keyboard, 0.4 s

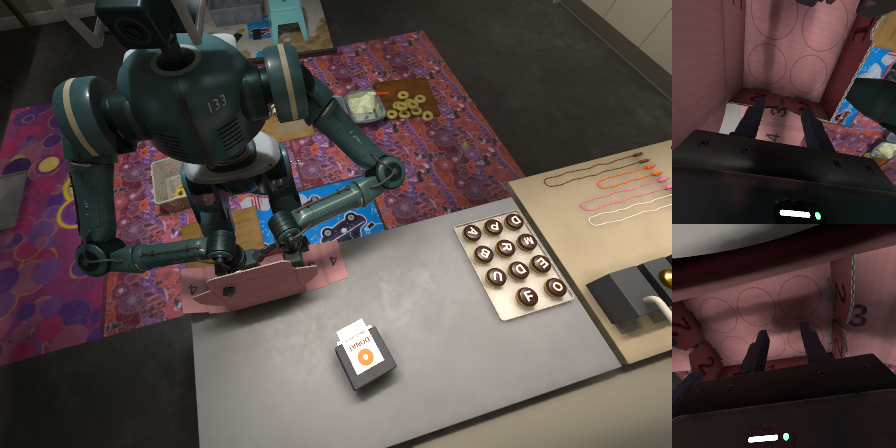R -273 899 315, 6 100 -2, -96 5 -27, 44. L -135 876 357, 1 100 0, -25 0 97, 51. Base. Camera 946, -2 88 48, 100 2 0

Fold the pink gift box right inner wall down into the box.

R> d38 r83 w2 k16 q5 l22 x44 L> z3
